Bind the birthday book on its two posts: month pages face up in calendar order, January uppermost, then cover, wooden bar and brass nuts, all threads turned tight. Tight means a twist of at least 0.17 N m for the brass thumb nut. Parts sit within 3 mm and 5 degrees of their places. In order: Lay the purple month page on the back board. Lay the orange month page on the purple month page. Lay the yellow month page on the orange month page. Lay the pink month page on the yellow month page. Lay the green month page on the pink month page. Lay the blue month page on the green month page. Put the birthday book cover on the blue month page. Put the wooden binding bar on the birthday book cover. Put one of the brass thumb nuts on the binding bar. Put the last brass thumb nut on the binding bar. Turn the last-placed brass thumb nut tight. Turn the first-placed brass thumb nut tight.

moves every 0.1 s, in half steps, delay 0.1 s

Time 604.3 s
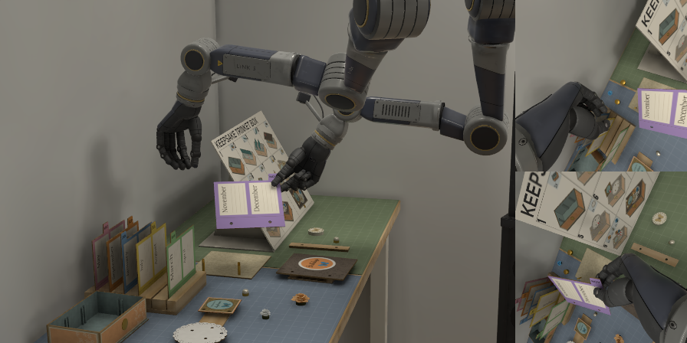C514 R502624718427542446495576565000t515541624i524553625m505551625r490541557l478541551e616591704 L453605695513597482572478434013t515467624i521439626m504439625r487438622l473436609e536560661

R482520484474522493500 L430510443512470515500
R482520484475522492500 L429512445511472517500e480512487
R484520483475522492500 L429512445511472517500e477508488
R486520484476522494500 L430512443512472515500e474510484
R485518485478520495500 L432518444514472516500e473510483
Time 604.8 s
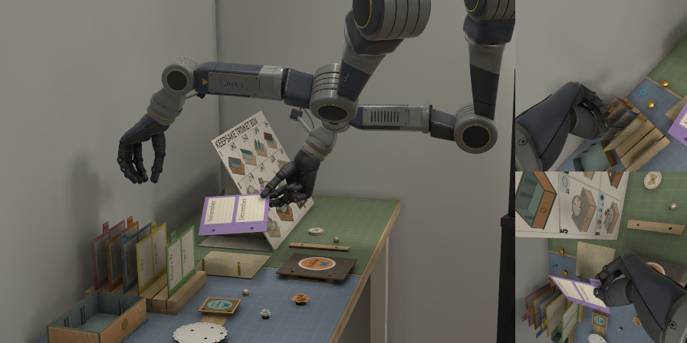C514 R497630714419535453513589544000t515540624i524553625m505551625r490542556l478542551e611591706 L433609680501600495589497455013t515467624i521439626m504439625r487438622l473436609e530564657

R485518485480518494500 L436530449512474515500
R487518486482516495500 L459558467508482511500
R489522487482516495500 L482578482503490506500
R493530492487512495500 L497554494
R498534495492506498500
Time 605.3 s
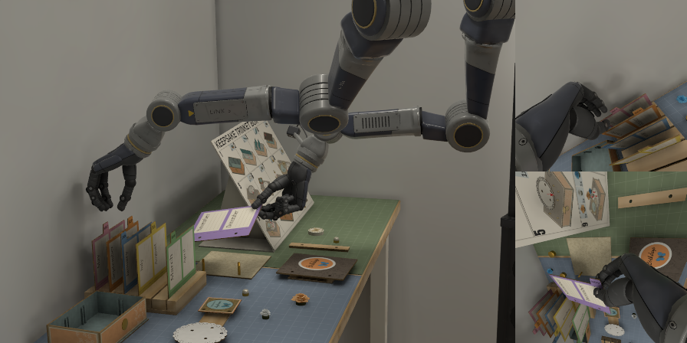C514 R492637710413531461524594523000t515540624i524553625m505551625r490542556l478542551e606590708 L420623671492600502596508472013t515467624i521439626m504439625r487438622l473436609e526569651

R501522498
hold
hold
hold
R506516514502500505500
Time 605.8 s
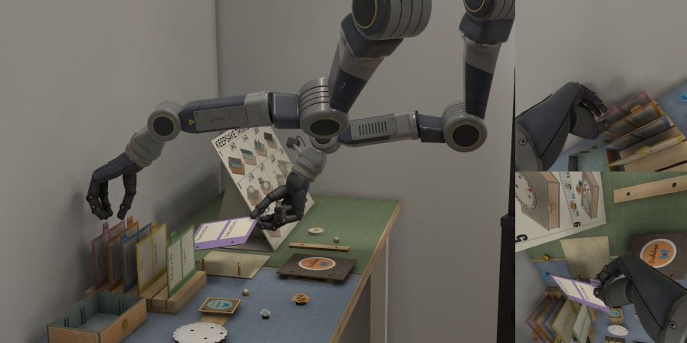C514 R492640710413531461524595521000t515540624i524553625m505551625r490542556l478542551e606590707 L420623671492600502595509471013t515467624i521439626m504439625r487438622l473436609e526569651

R510534532503498511500e509500505
R515542537504496513500e508500506
R515538537506498514500e504498505
R510534528503498511500e500498504
R507528517503498506500e495498506
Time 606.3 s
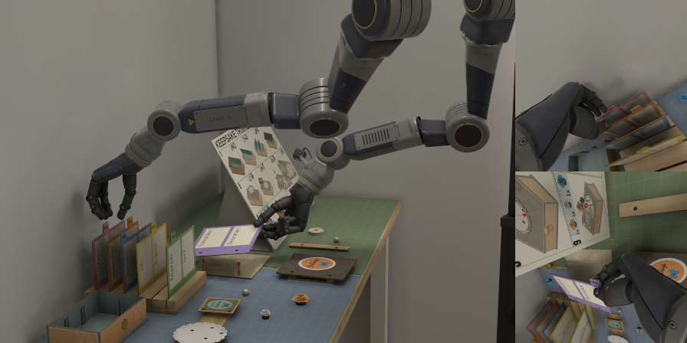C514 R494649719411523461514596525000t515540624i524553625m505551625r490542556l478542551e608590708 L420623672492600502595509471013t515467624i521439626m504439625r487438622l473436609e526569651

R505514507503500504500
R504502502
hold
R501498498
Rt500519492m500491495r500501500 L501502498
R501500498499500502500 L501524498
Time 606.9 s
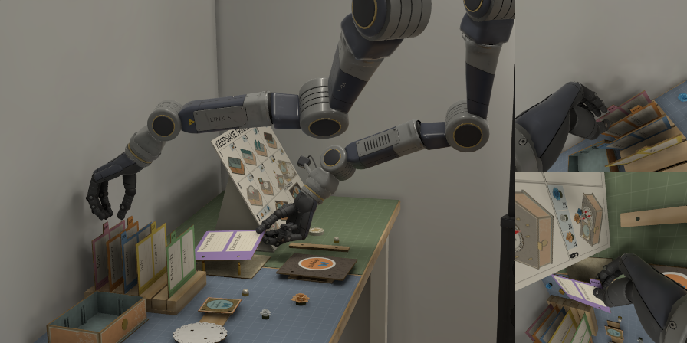C514 R495652721411521461511596526000t515540624i524553625m505551625r490542556l478542551e608590708 L420623672492600502595509471013t515467624i521439626m504439625r487438622l473436609e526569651

R501504498 L500544496502502501500
R501506498499500502500 L502544496
R501506498 L502532496
R503508499 L503524499
R503508499 L503518499500500500500e491494500
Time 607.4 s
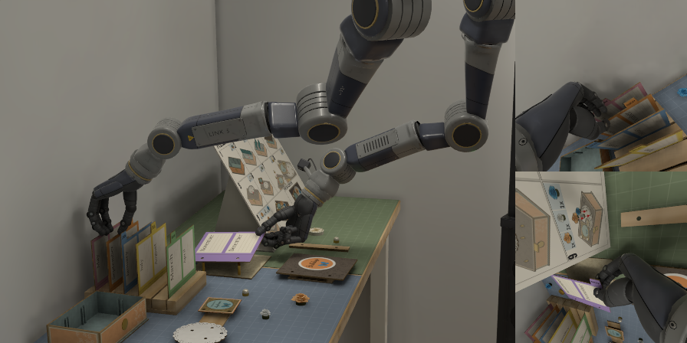C514 R495654721410520461510596525000t515540624i524553625m507551625r490543556l478542551e607590708 L420633671491600503595509471013t515467624i521439626m504439625r487438622l473436609e524572648

R501510498 L501510498
R501512498
L501502498
Li501498500
hold
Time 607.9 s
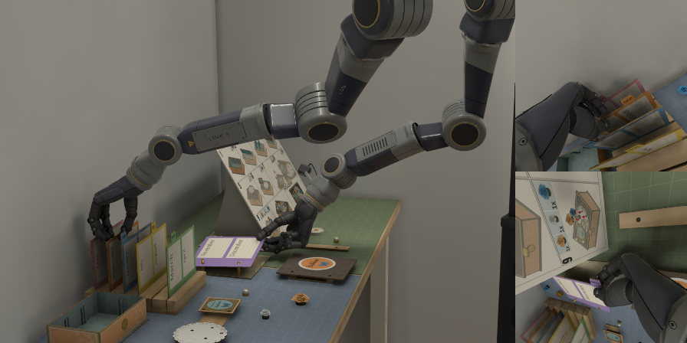C514 R495656721410520461510596525000t515540624i524553625m507551625r490543556l478542551e606589708 L420635671491600503595509471012t515467624i521441625m504440625r487438622l473436609e524571648

hold
R501506498504500493500 Lt500496500i500503500m500504500r500506500l500505500
R501510498507500486500 L501504498
R499512497508500480500 Lt500496500i500504500m500505500r500506500l500505500
R499512497510500476500 Lt500496500i500504500m500504500r500506500l500505500
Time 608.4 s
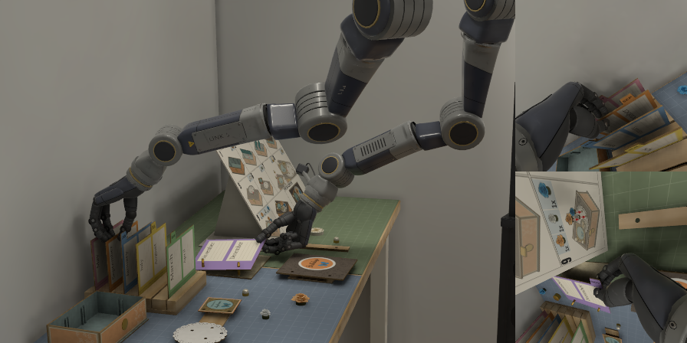C514 R495659721413530462519594529000t515540624i524553625m507551625r490543556l478542551e603588710 L420636671491600503595509471004t515463624i521444625m504445625r487444622l473441609e524571648

R499512497511500474500 Lt500501500i500504500m500504500l500505500
R499512497511500474500 Li500504500m500504500l500504500
R499508497511500474500 Lt500495499i500501500m500499500r500503499l500504500
R499506497510500476500 Lt501487496i499503498m500501499
R501502498507500486500 Lt502480493i499507497m500503498r501503499
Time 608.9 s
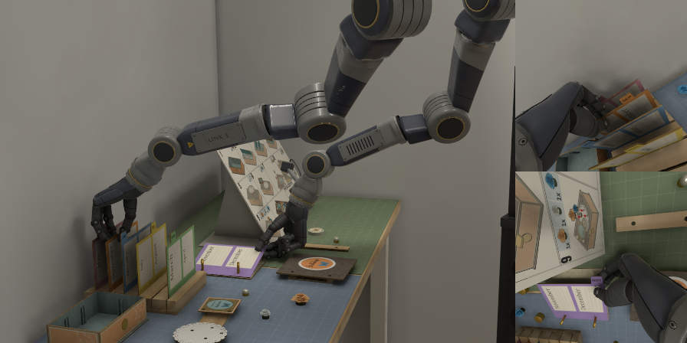C514 R494663721422552465539584538000t515541624i524553625m507552626r490543556l478542551e595585714 L420636671492600503595509471000t515463624i521448625m504448625r487448622l472448609e524571648

R503500499503500495500 Lt502481492i499508496r501504498
Rt500518493i497490496 Lt502481493m501504498r501505498l500501500
hold
R503500499501500498500t500513495i498493497m499492496 L501494498
R501498498503500495500t500505499i500497499m500497499 L501480498
R501496498505500491500t500499500i501501500m500501500 L500462500
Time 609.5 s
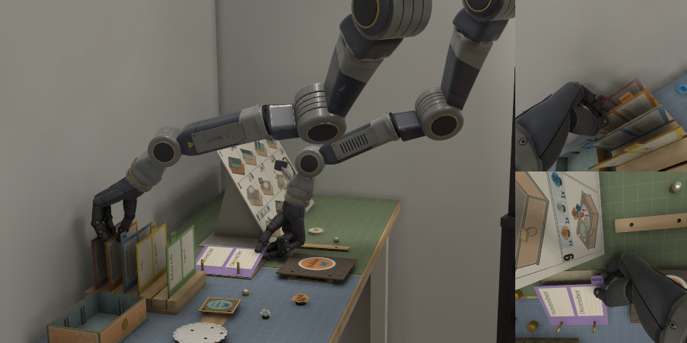C514 R494663721424556467543581540000t515540624i523554625m507552626r490543556l478542551e593584715 L420635671492600503595509470000t515460624i520448624m505448625r487448622l472449609e524571648

R503496499506500489500t500498500i501502500m500502500 L502448501
R505494498506500488500t500497499i500503499m500503499 L503440499
R514490503508500484500t500497500i500503500m500504500 L504426497t501483493i500510496m500504498
R527488509507500481500t500493500i500507500m500508499r500499502l500499504e494490515 L503412499e500474525
R541484517506500485500t500495500r500498506l500499503e514496516 L503404499e497466528
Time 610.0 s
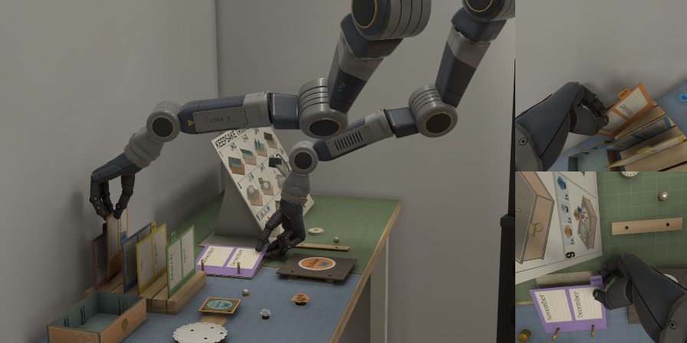C514 R497662721432567470552573544007t515536624i524559625m507557626r490543556l478541551e591582717 L420618671491600503595509471000t516459624i521447625m505448624r488451621l472449609e526567653

R548478521505498491500t500497500i500503500r500499504l501498505e535506511 L504400500e493466526
R541462517508488502500m499501500l500500503 L512402506499504497500e494464524
R529446513511478510500i500499500r500500502l500500503 L525414513496508495500e497466523
R521438511511474513500l500500503 L549448528491516491500e512478520
R519438510511472513500r500500502l500500502 L573484542490524486500e527492517
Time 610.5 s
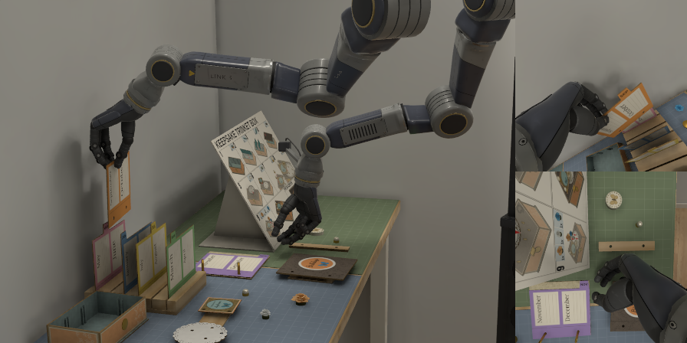C514 R507652726436570468547569555016t515531624i524563625m506562625r490541562l478540557e605585718 L424594674494600501594506466000t516459624i522447625m505448624r488451621l472449609e527559660

R521438511510472514500r500500502 L582502550488528485500e534498513
R520438513510474514500r500500502l501500501 L584508551488528485500e534500509
R521438511511474513500r500500502 L586510552488528485500e532498508
R521440511511474513500 L584510551488528485500e531496509
R519440510510474514500r500499501l500499501 L584510551488528485500e527494509
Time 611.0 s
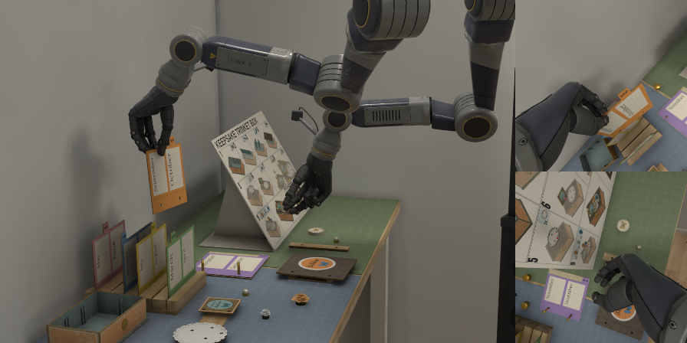C514 R512635730437566459522566572016t515531624i524562625m506562625r490541565l479540559e617586716 L447595688507599489581488443000t516459624i522447625m505448624r488451621l472449609e538559663

R519438510510472514500 L584510551488528485500e525494508
R519438510511472513500 L584510551488528485500e523492508
R519438510511474513500 L584510551488528485500e520490508
R519438510510474514500 L584510551488528485500e518486509
R521438511510474514500 L584510551488528485500
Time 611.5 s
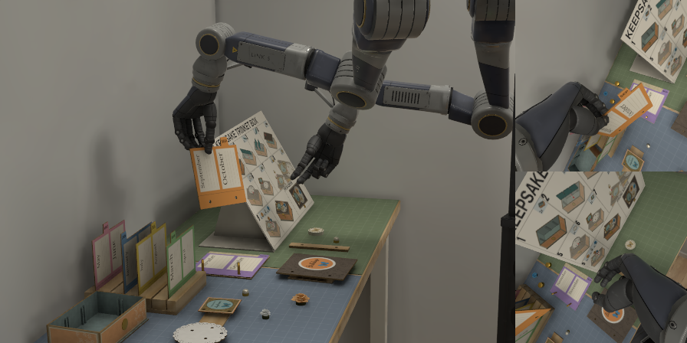C514 R518618733440562450494559581016t515531624i524562625m506562625r490540566l479539560e627584718 L471598702516595474560469426000t516459624i522447625m505448624r488451621l472449609e546557665

R519438510511472513500 L584512551489528483500
R517442507511474513500 L580518546490526486500
R500462491510478512500e512488515 L559546533492520489500
R485486476508482511500e501494512 L535568519495512493500
R486498479503488506500e495498504 L515548506
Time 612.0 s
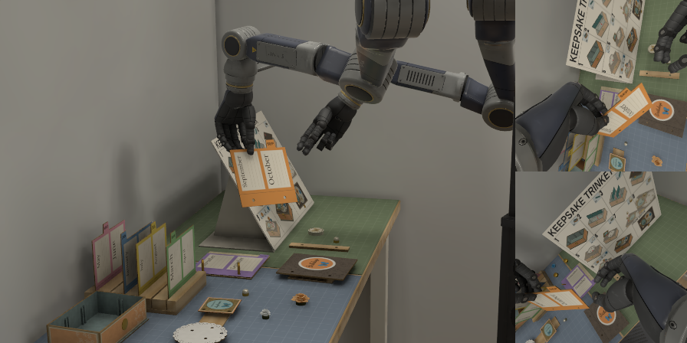C514 R521605734445561443468548582016t515531624i524562625m506562625r490540566l479539560e632581722 L491606714520589460538455419000t516459624i522447625m505448624r488451621l472449609e548557665

R495500488 L503514499501502498500
R500498496
L502498496t499483493i498511495r500501500
hold
hold
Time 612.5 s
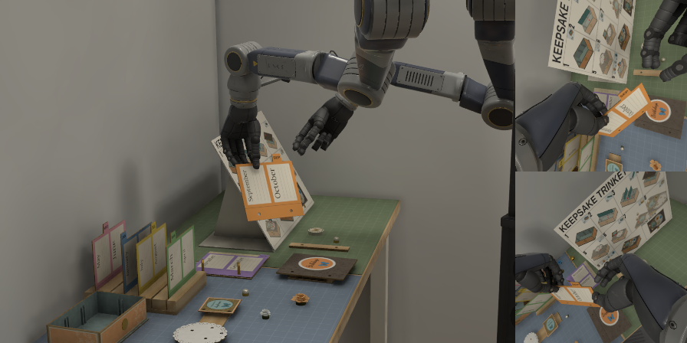C514 R519605732446560441465547581016t515531624i524562625m506562625r490540566l479539560e631581722 L492610715520589459536454419000t516459624i521447625m505448624r488451622l472449609e548557664

R488514498503492508500t500496500i500504500m500504500
R477528497503486515500
R475530487501490512500
R476526476
R477524470
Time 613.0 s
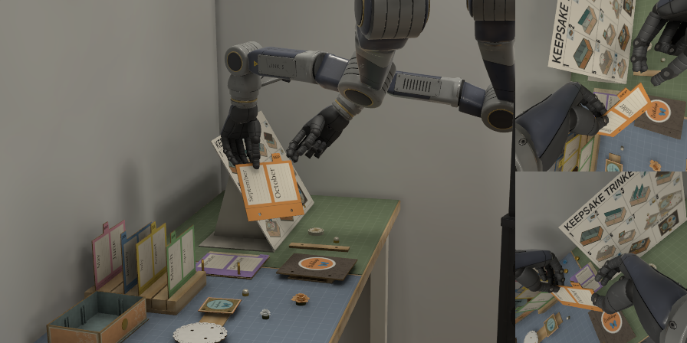C514 R515610730446557438455544578024t515528624i524566625m506566625r490540566l479539560e629583719 L492610715520589459536454419000t515459624i520447625m504448624r488451622l472449609e548557664

R479522471
R488512480e490502502
hold
hold
hold
